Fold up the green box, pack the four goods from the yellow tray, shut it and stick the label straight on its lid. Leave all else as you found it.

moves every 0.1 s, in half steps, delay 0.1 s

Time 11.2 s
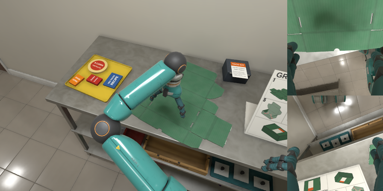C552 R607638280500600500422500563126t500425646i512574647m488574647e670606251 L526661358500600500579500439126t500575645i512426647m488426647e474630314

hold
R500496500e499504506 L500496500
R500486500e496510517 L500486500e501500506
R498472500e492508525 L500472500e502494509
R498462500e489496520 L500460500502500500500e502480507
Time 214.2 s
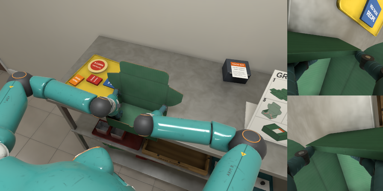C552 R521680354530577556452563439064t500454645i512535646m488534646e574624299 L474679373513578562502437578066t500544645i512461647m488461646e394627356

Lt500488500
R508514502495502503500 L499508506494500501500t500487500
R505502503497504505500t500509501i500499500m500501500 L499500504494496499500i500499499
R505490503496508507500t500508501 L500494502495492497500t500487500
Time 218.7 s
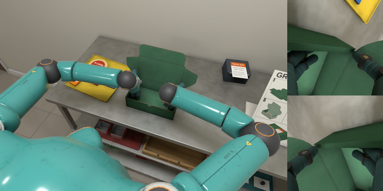C552 R542676382528579555445560442061t500460645i512539647m488539646e579616300 L494676400512579561494440580062t500540645i512461647m488461646e412627373

R516500477 L516500477 B509511500
R513500481 L513500481 B508509500
R513502482 L513500481 B506508500
R513502482 L513500482 B505507501
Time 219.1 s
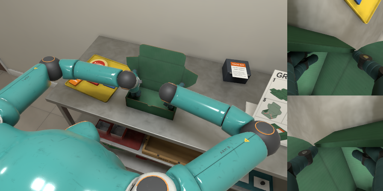C552 R541676383528579555446560442061t500460645i512539647m488539646e579615300 L494677401511579560494440580062t500540645i512461647m488461646e413628377

R510500486 L509500488 B504506500
R504498491 L506500493 B504504500
R503500495 L503500495 B502503500
L503500497
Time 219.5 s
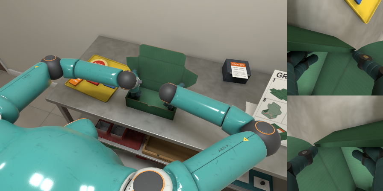C552 R541676382528579555446560441061t500460645i512539647m488539646e579615300 L494676400511579561494440580062t500540645i512461647m488461646e413628379

hold
hold
hold
hold
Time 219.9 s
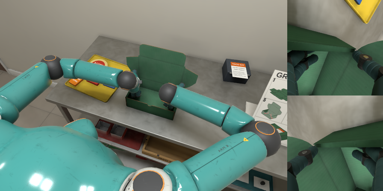C552 R541676382528579555446560442061t500460645i512539647m488539646e579615300 L494676400511579561494440580062t500540645i512461647m488461646e413628379

hold
hold
R493476494490512514500 L500470490480486491500t500508500i500492500m500493500
R491452487481524528500t500504500i500496500m500496500 L501442480457472481500t500516500i500484500m500484500
R496432485474526537500t500512500i500488500m500488500 L492436484449458479500t500520500i500477500m500477500
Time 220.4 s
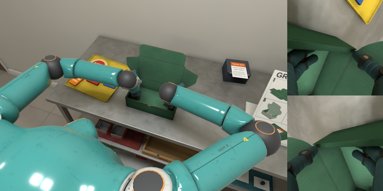C552 R541675381526581552441556442061t500460645i512539647m488539646e579614301 L494675399511582557490444582065t500542645i512460647m488460647e413628379

R506430483470516540500t500512500i500488500m500488500 L477456492453448482500t500526500i500479500m500479500
R530422489469486534500t500512500i500488500m500488500 L467476502463434485500t500520500i500481500m500482500e491488504
R549422492471456526500t500508500m500492500 L459492508469426490500i500487499m500487499e485472509
R557422493476442521500t500509498i500493498m500493499 L455498514471422493500e479464509
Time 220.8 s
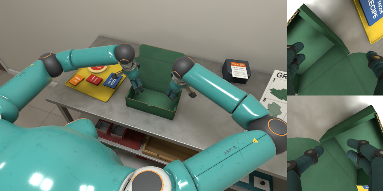C552 R542659378507594532426526438038t500472645i512527647m488527647e580604297 L489665397507595530451477584120t500570646i512433647m488434647e412625380

R556426497479440520500t500503500i500497500m500497500 L451502517471422493500e471472509
R551434512481450518500t500505499i500495499m500496499 L447502522473420493500m500499500e468490506
R543452527485462513500t500516494i500486496m500487496 L446506528473424493500e466508504
R534466545492478506500t500502500i500498500m500498500 L439506539481438495500
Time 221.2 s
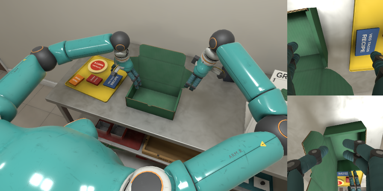C552 R554644377482597515454505412025t500479645i512521646m488521646e580600297 L479665400499599511411495546126t500574645i512427646m488426646e407620382

R524478553t500510497i500492498m500492498 L430504549488454497500
R513490538t500492503i500505502m500504502 L421508561494466499500
Rt500493503m500504502 L417508570500474500500
L413508578502476500500
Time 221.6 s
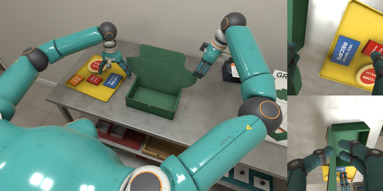C552 R559638386477597509463500407008t500488643i512513645m488514645e573599308 L465666410500600499400500510126t500574645i512427646m488426646e396621383

Ri500503501 L413506580500476500500
L413508580500476500500
L410508581502476500500
L412508581502476500500
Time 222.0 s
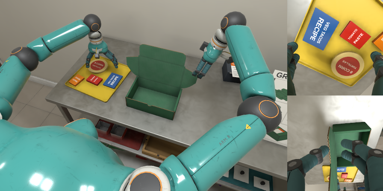C552 R559638386478597509462500407021t500480646i512519646m488519647e573598308 L446668427500600499400500491126t500574645i512427646m488426646e388621382

L423510580502476500500
L467516566502484500500
L512522552500492500500
L533520543
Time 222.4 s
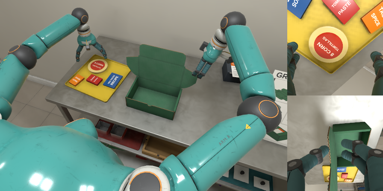C552 R559638386478597509462500407021t500480646i512519646m488519647e573598308 L432671444500600500403500476126t500574645i512427646m488426646e389619383

L523512524501498502500
L508504508
hold
hold
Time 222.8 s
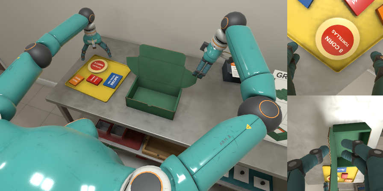C552 R560638386478597509462500407021t500480646i512519646m488519647e573598308 L436674449500600499403500474126t500574645i512427646m488426646e403617383

L497528497
L491554496
L489562495
L492550498
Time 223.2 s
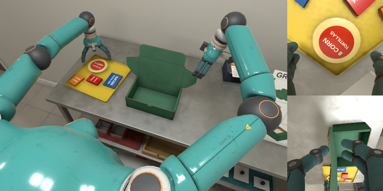C552 R559638386478597509462500407021t500480646i512519646m488519647e573598308 L435679449500600500403499474126t500574645i512427646m488426646e401620382

L499544498
L500538498
L500524500
hold
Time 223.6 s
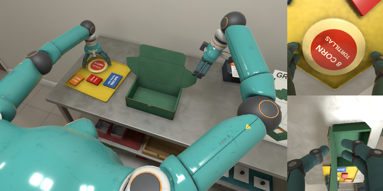C552 R559638386478597510462500407021t500480646i512519646m488519647e573598308 L434689448500600500403500474126t500574645i512427646m488426646e401625382

hold
Lt500495500i500505500m500505500
Li500506500m500506500
Lt500495500i500506500
Lt500496500i500506500m500505500
Lt500496500i500506500m500506500
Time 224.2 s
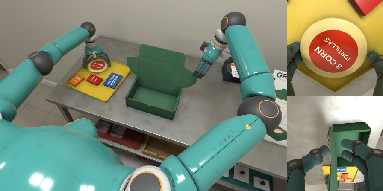C552 R559638386478597509462500407021t500480646i512519646m488519647e573598308 L434690448500600500403500474121t500570645i512432646m488432646e401625382

Lt500496500i500506500m500506500
Lt500496500i500507500m500506500
Li500507500m500506500
Lt500501501i500501501m500506501
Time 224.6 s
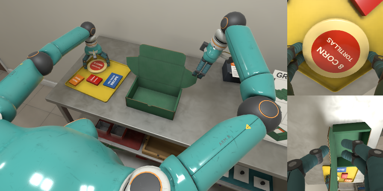C552 R559638386478597509462500407021t500480646i512519646m488519647e573598308 L434690448500600500403500474112t500566645i512438646m488437646e401625382

Lt500497501i500504501m500503501
Lt500492502i500506501m500505501
Lt500491502i500507501m500504501
Lt500491501i500508501m500507501
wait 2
L503468497t500492502
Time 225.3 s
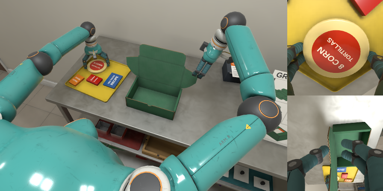C552 R559638386478597509462500407021t500480646i512519646m488519647e573598308 L434690448500600500403500474110t500566645i512439646m488439646e401625382

L506438491500502500500e474470506
L524428471500508500500
L541446440500514500500
L558462415500518500500
